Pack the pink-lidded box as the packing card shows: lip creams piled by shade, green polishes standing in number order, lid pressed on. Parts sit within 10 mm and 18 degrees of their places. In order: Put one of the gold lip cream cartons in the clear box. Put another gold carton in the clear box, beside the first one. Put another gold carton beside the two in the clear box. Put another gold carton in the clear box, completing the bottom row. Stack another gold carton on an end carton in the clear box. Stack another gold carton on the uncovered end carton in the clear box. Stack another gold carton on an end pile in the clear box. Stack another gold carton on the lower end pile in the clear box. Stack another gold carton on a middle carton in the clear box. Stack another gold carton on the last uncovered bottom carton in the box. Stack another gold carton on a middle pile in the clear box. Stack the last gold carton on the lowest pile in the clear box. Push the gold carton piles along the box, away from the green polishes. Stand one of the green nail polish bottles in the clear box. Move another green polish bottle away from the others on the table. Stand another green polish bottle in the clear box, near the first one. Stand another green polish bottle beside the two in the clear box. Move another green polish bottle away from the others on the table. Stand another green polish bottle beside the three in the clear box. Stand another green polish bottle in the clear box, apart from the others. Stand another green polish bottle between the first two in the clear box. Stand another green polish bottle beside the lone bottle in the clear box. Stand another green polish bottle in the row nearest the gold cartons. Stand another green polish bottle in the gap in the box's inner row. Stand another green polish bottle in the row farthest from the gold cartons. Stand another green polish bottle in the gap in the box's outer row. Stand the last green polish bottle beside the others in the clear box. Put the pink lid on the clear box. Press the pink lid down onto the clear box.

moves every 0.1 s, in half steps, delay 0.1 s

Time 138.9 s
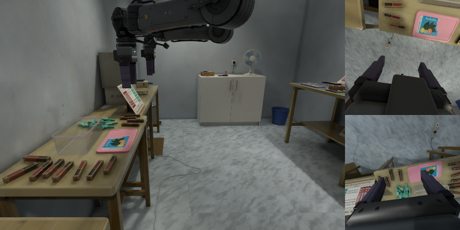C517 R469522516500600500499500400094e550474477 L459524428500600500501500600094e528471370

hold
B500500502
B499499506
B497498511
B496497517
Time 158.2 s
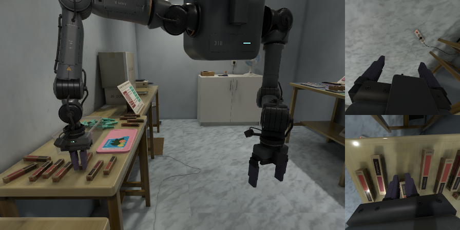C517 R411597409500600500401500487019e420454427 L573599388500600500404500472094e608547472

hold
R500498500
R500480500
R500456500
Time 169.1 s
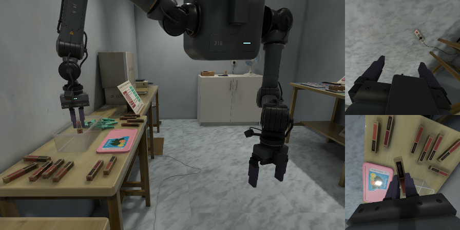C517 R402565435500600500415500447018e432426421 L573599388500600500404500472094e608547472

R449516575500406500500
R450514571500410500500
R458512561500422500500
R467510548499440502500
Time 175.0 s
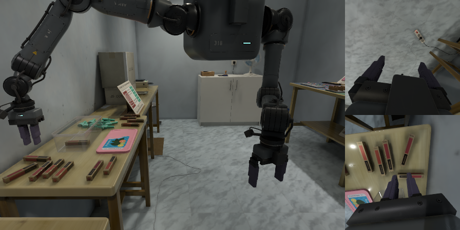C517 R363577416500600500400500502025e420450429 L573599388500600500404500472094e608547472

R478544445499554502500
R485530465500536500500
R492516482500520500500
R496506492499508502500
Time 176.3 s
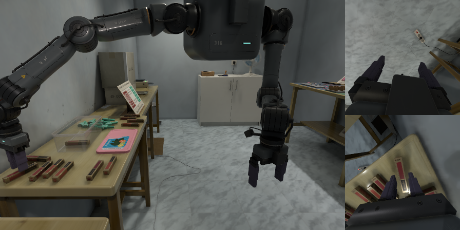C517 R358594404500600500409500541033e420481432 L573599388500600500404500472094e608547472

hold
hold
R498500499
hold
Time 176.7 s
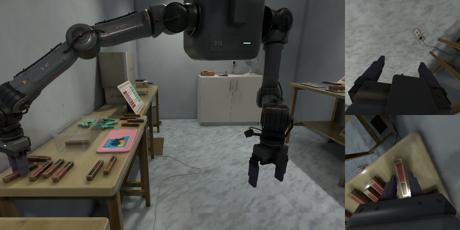C517 R359598404500600500409500541033e421485431 L573599388500600500404500472094e608546472

hold
R500500500500500500493
hold
hold
hold
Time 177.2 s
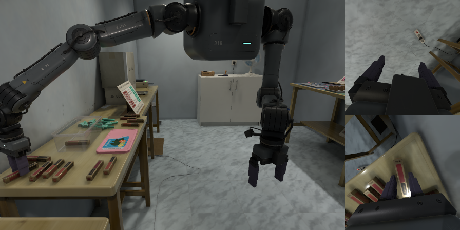C517 R359598404500600500409500541033e421486431 L573599388500600500404500472094e608547472

R500500500500500500493
hold
R500500500500500500493
hold
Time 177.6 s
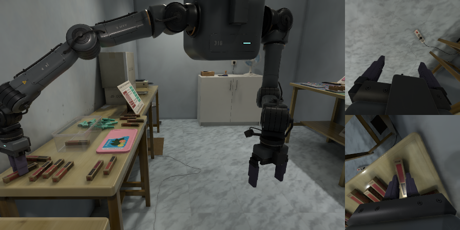C517 R359598404500600500409500541019e421486431 L573599388500600500404500472094e608547472

hold
hold
R500496500500500500493
R499480502500500500504
R497458501
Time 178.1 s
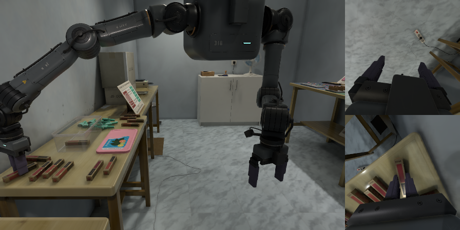C517 R359597404500600500409500541018e421485431 L574599388500600500404500472094e608547472

R499432502500502500500
R507414509500508500500
R523414536501524498500e506372485
R536424569499544497500e509382505
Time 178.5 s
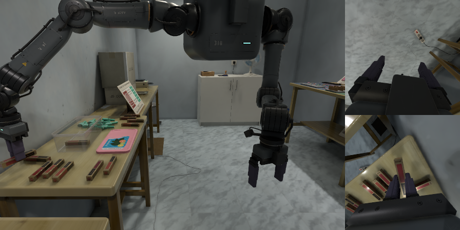C517 R359581406498600500411498545018e418465430 L573599388500600500404500472094e608546472

R542442593499556497500
R547460603501562498500
R550480606501566498500
R550494606501568498500
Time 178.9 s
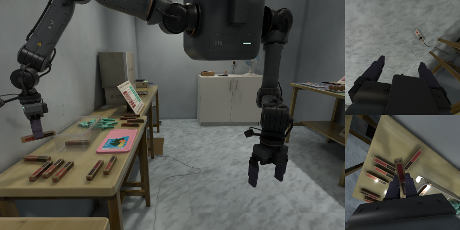C517 R369570426499600500438499578018e421442433 L573599388500600500404500472094e608547472

R549500602500566500500
R546502594500560500500
R537502578500548500500
R528502557501536498500
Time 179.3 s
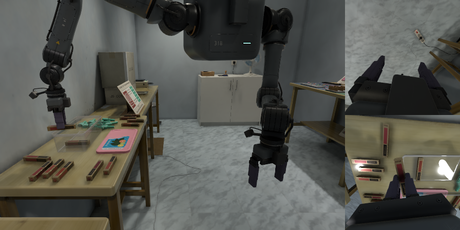C517 R380570448499600500481500598018e421435440 L573599388500600500404500472094e608547472

R515500533501520498500
R505500515500508500500
R502500505500504500500
hold
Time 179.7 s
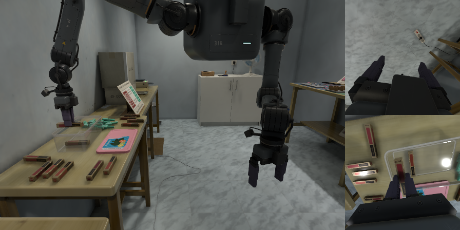C517 R383570454500600500495500600018e421434442 L573599388500600500404500472094e608547472

hold
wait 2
R498514499
R496532500
R497554501
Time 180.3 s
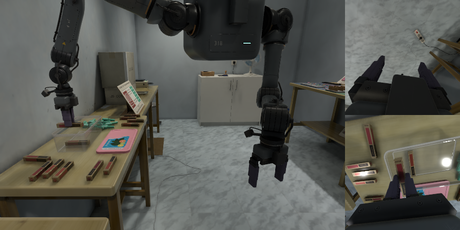C517 R383571454500600500495500600018e420435442 L573599388500600500404500472094e608547472

R498572499
R500580500
R500576500
R500560500
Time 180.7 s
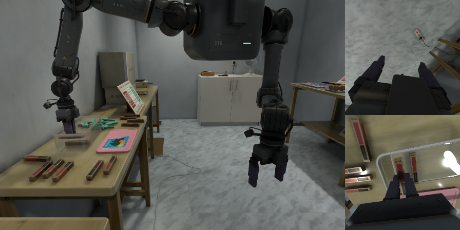C517 R382586454500600500495500600018e417449440 L574599388500600500404500472094e608547472

R500540500
R500524500
R500514500
hold
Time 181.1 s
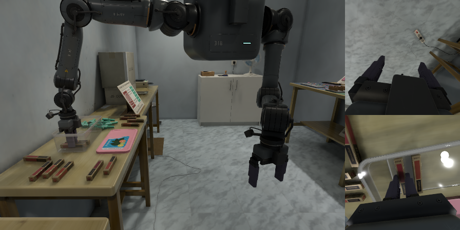C517 R382596454500600500495500600018e416459438 L574599388500600500404500472094e608547472

R498502499
hold
hold
R502500501500500500515
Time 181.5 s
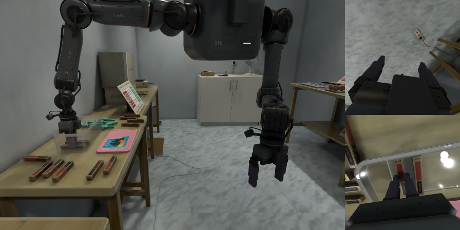C517 R382597454500600500495500600018e416460438 L573599388500600500404500472094e608547472

R502500501500500500507
R500500500
hold
hold
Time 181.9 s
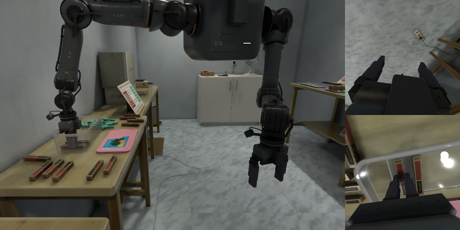C517 R382597454500600500495500600020e416460438 L573599388500600500404500472094e608547472

hold
R500496500
R500480500
R499460502
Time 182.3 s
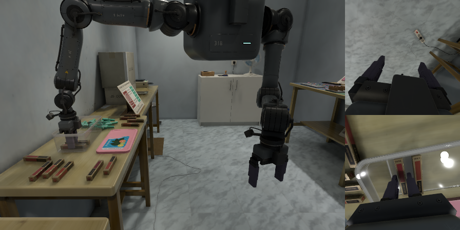C517 R382596454500600500495500600025e416460438 L574599388500600500404500472094e608547472

R499436502
R499414502
R501398503500498500500
R508398495500492500500
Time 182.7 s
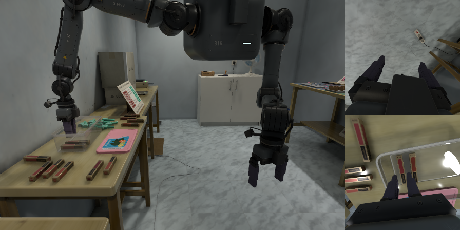C517 R382580454499600500495500600025e418446441 L573599388500600500404500472094e608547472

R532430465501470498500
R558468436501444498500
R573498420501430498500
R577512415500426500500
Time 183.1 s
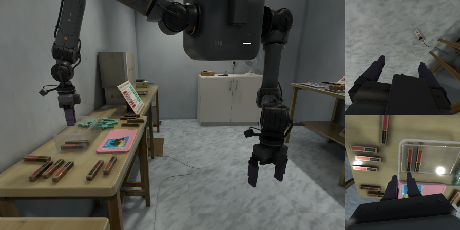C517 R391567445500600500466500594025e424429439 L573599388500600500404500472094e608547472

R576520417500426500500
R573528419501426498500
R572540422501428498500
R570548426500432500500
